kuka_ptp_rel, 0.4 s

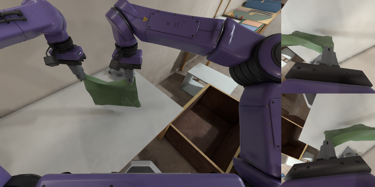R joints 124 9 82 81 85 115 -141, 446 43 1121, 0 0 -100, 11 99 0, 4. L joints 151 48 45 101 -17 -110 67, 470 258 1121, 1 -1 -100, 11 99 0, 3. Torso joints 718. Base. Head 0 52. Camera 126 0 1428, 62 0 -78, 0 -100 0

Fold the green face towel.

R: PTP_REL {A1 1.22, A2 -1.36, A3 0.87, A4 -0.83, A5 0.52, A6 0.87, A7 -3.71}
R: GRIP(1.1)
L: PTP_REL {A1 3.70, A2 4.59, A3 0.45, A4 4.13, A5 1.75, A6 -5.19, A7 8.08}
L: GRIP(1.2)
